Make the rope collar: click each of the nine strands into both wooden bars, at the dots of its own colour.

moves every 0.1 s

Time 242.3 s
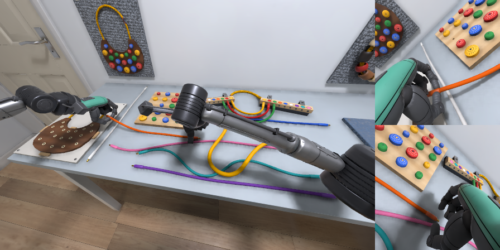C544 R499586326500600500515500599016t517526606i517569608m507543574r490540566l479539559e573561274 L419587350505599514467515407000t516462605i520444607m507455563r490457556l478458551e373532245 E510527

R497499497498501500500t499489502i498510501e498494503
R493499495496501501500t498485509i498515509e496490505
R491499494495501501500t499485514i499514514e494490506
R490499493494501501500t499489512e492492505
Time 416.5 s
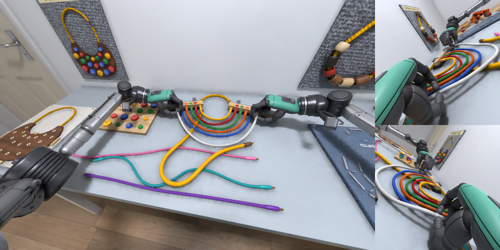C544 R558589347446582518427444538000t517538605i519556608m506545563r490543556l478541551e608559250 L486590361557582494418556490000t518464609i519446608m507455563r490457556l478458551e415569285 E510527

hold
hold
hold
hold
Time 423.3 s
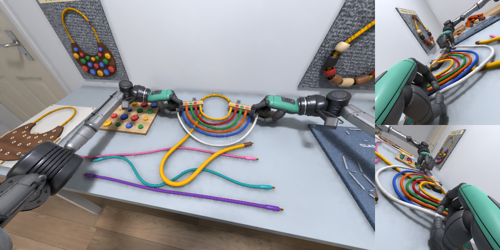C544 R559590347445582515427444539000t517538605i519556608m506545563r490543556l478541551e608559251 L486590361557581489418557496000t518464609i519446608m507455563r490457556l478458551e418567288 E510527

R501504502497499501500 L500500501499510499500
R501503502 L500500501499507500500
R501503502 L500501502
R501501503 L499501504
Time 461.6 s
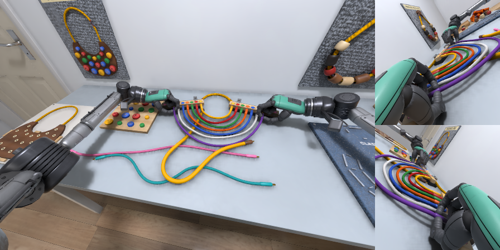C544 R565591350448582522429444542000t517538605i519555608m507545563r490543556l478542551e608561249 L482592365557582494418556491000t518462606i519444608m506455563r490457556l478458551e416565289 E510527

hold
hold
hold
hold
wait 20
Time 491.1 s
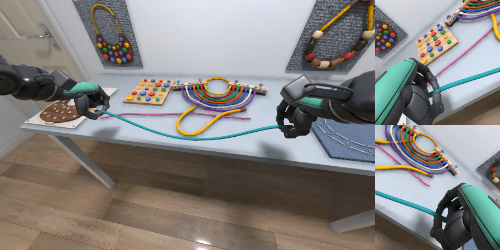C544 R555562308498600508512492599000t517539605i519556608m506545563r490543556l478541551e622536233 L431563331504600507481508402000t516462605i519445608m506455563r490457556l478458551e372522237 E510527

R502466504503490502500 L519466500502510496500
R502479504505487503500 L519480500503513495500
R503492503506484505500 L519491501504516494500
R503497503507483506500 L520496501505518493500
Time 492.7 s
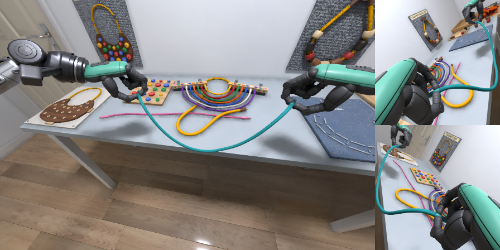C544 R557552316457588521437454563000t517539605i519556608m506545563r490543556l478541551e626537216 L465553333548588503419546463000t516462605i519445608m506455563r490457556l478458551e377543257 E510527

R503499506507482505500 L527499502505518493500
R502499506506483505500 L527499501504518493500e522521529
R502499504505486504500 L522500501503514494500
R501499503504491503500 L515499501502509496500
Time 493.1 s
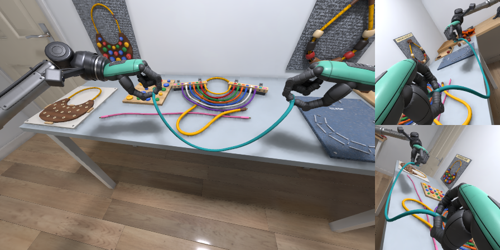C544 R558551318447583518429445543000t517539605i519556608m506545563r490543556l478541551e624541223 L476552333556583496418555486000t516462605i519445608m506455563r490457556l478458551e385551268 E510527

L507499500501505498500
L502499499
R500499499500499500500 L500500499
hold
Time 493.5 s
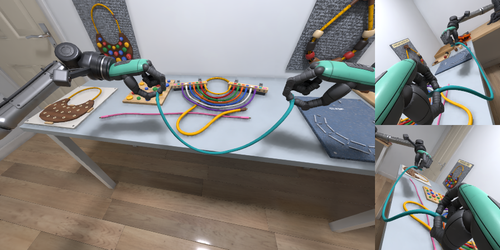C544 R558551318445582517428443540000t517539605i519556608m506545563r490543556l478541551e624542224 L478552333557582494418557490000t516462605i519445608m506455563r490457556l478458551e388553271 E510527

R500500500500500500500
hold
hold
hold
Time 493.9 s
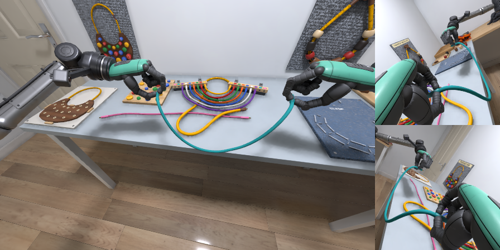C544 R558551318445582517428443540000t517539605i519556608m506545563r490543556l478541551e624542224 L478552333557582494418557490000t516462605i519445608m506455563r490457556l478458551e388553270 E510527

hold
hold
hold
hold
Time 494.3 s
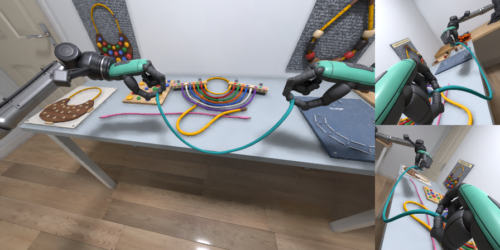C544 R558552318445582517428443540000t517539605i519556608m506545563r490543556l478541551e624542224 L478552333557582494418557490000t516462605i519445608m506455563r490457556l478458551e388553270 E510527

hold
hold
hold
hold
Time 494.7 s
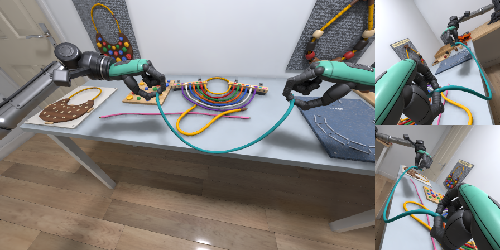C544 R558552318445582517428443540000t517539605i519556608m506545563r490543556l478541551e624542224 L478552333557582494418557490000t516462605i519445608m506455563r490457556l478458551e388553270 E510527

hold
B501500500
B505500500
B511500500
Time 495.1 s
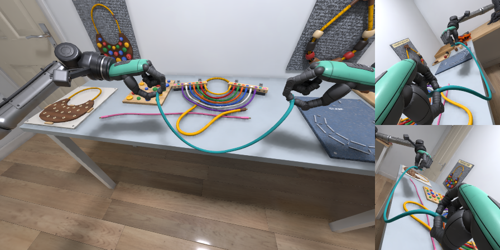C544 R558551318445582517428443540000t517539605i519556608m506545563r490543556l478541551e624542225 L478552333557582494418557490000t516462605i519445608m506455563r490457556l478458551e388553271 E510527

B518500500
B524500500
B529500500
B533500500
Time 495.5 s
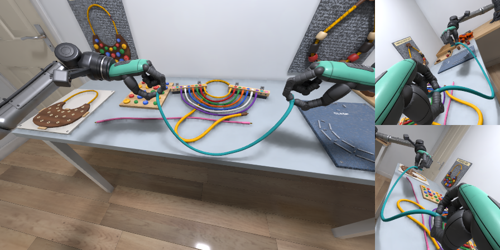C544 R558552318445582517428443540000t517539605i519556608m506545563r490543556l478541551e624542224 L478552333557582494418557490000t516462605i519445608m506455563r490457556l478458551e388553271 E510527

B537500500
B539500500
B540499501
B539499501
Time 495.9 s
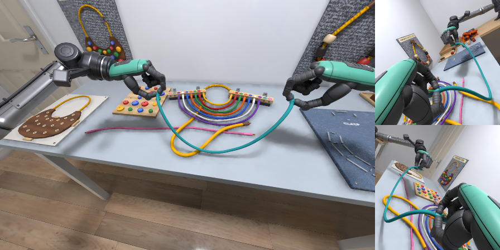C544 R558552318445582517428444540000t517539605i519556608m506545563r490543556l478541551e624542224 L478552333557582494418557490000t516462605i519445608m506455563r490457556l478458551e388553270 E510527

B537500500
B534500500
B530500500
B526500500
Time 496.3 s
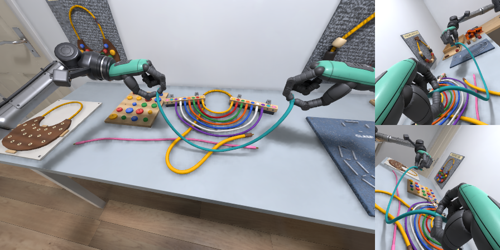C544 R558552318445582517428444540000t517539605i519556608m506545563r490543556l478541551e624542224 L478552333557582494418557490000t516462605i519445608m506455563r490457556l478458551e388553270 E510527

B520500500
B513500500
B506500500
hold
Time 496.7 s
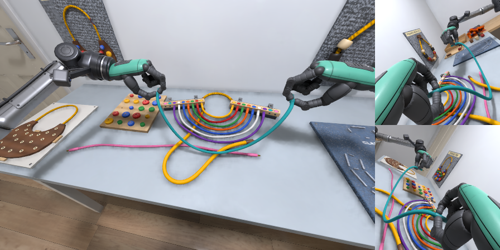C544 R558552318445582517428444540000t517539605i519556608m506545563r490543556l478541551e624542224 L478553333557582494418556490000t516462605i519445608m506455563r490457556l478458551e387553270 E510527

hold
hold
hold
hold
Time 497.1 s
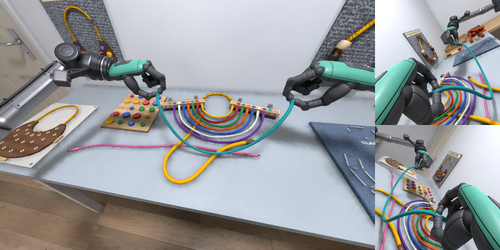C544 R558552318445582517428443540000t517539605i519556608m506545563r490543556l478541551e624542224 L478552333557582494418557490000t516462605i519445608m506455563r490457556l478458551e387553270 E510527

hold
hold
hold
hold
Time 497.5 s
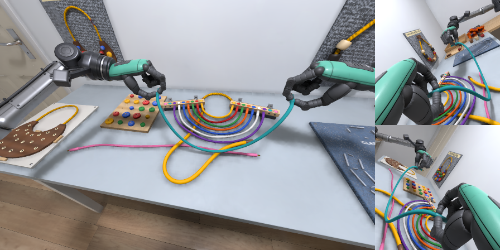C544 R558551318445582517428443540000t517539605i519556608m506545563r490543556l478541551e624542224 L478552333557582494418557490000t516462605i519445608m506455563r490457556l478458551e388553270 E510527

hold
hold
hold
Lt505476483
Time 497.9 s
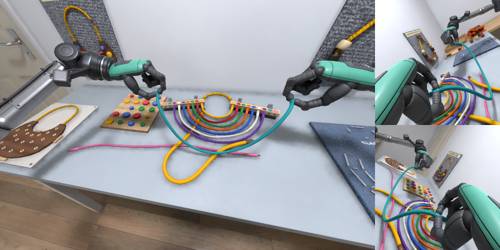C544 R558552318445582517428443540000t517539605i519556608m506545563r490543556l478541551e624542224 L478552333557582494418557490000t516462605i519445608m506455563r490457556l478458551e388553270 E510527

hold
hold
hold
hold
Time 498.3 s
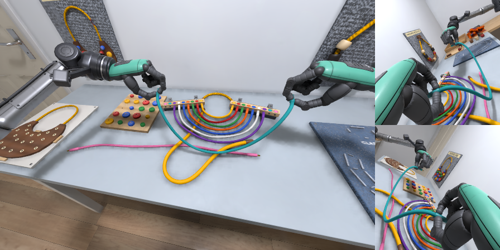C544 R558552318445582517428443540000t517539605i519556608m506545563r490543556l478541551e624542224 L478552333557582494418557490000t516462605i519444608m506455563r490457556l478458551e388553270 E510527

hold
hold
hold
hold
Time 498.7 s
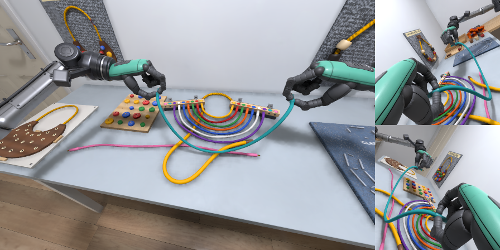C544 R558552318445582517428443540000t517539605i519556608m506545563r490543556l478541551e624542224 L478552333557582494418557490000t516462605i519444608m506455563r490457556l478458551e388553270 E510527

hold
R501504503 L500504503
R503510507 L500510508
R506521514 L500520516
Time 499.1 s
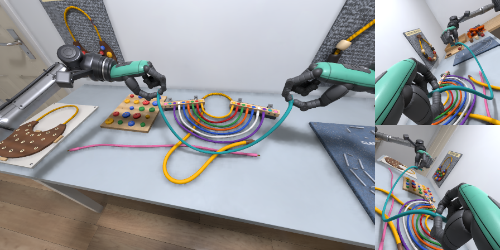C544 R558553319445582517428443540000t517539605i519556608m506545563r490543556l478541551e624542225 L478554335557582494418557490000t516462605i519444608m506455563r490457556l478458551e388554271 E510527

R509529521 L501528523
R511535526 L501535527
R512538527 L501538529
R512539527 L500538530
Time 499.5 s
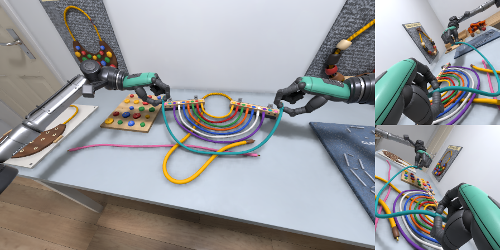C544 R562566329445582517428443540000t517539605i519556608m506545563r490543556l478541551e621548232 L478567345557582494418557490000t516462605i519444608m506455563r490457556l478458551e395559276 E510527

R512538527e488513523 L500538530e521509515
R511537526 L500537529e522507515
R511534525 L500534527
R509529521 L500528523
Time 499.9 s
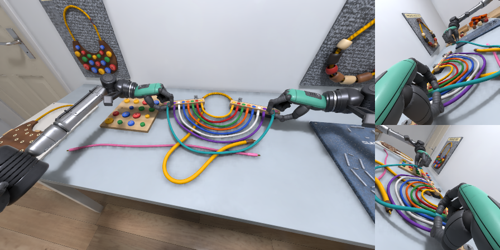C544 R567581339445582517428443540000t517539605i519556608m506545563r490543556l478541551e615554242 L478582356557582494418557490000t516462605i519444608m506455563r490457556l478458551e404563282 E510527

R507522516 L500522518
R505514510 L500515511
R503507505 L500508506
R501503502 L499502502
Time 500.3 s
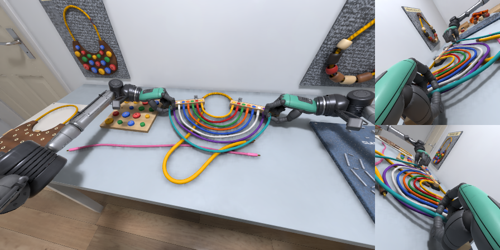C544 R569588344445582517428443540000t517539605i519556608m506545563r490543556l478541551e611557247 L478589362557582494418556490000t516462605i519444608m506455563r490457556l478458551e411564285 E510527

R500500500500500499500
L500499500500499500500
R500499500
hold
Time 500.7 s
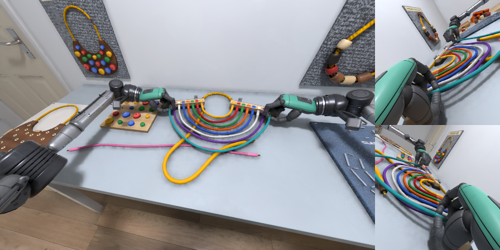C544 R569589345446582517427444540000t517539605i519556608m506545563r490543556l478541551e611557248 L478589362557582494418556490000t516462605i519444608m506455563r490457556l478458551e411564285 E510527

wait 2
R500499499
L499499499
R500499499
hold
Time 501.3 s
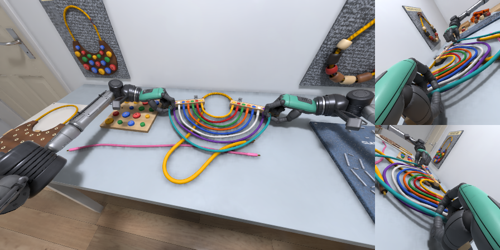C544 R569588344446582517427444540000t517539605i519556608m506545563r490543556l478541551e611557247 L478589362557582494418556490000t516462605i519444608m506455563r490457556l478458551e410564285 E510527

hold
hold
hold
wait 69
R501503500 L500504501501497500500
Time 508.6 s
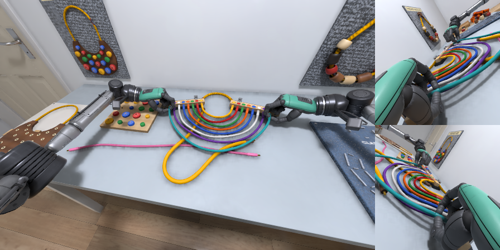C544 R569589344446582517427444540000t517539605i519556608m506545563r490543556l478541551e611557247 L478589362557582494418556489000t516462605i519444608m506455563r490457556l478458551e410564285 E510527

R501506501 L500507501501493500500
R501507502 L500507502
R501504503 L499503502
R502501503 L500501504
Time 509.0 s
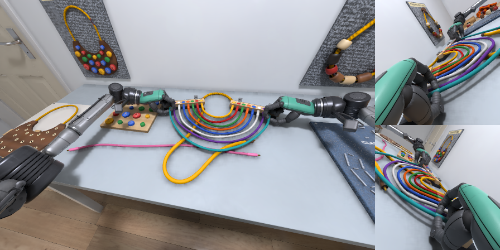C544 R570591345446582517427444540000t517539605i519556608m506545563r490543556l478541551e610557248 L478592363557582499419556485000t516462605i519444608m506455563r490457556l478458551e409566283 E510527

R503500504 L500500504
R503499505 L500499505
R502499505 L499499506
R501499504
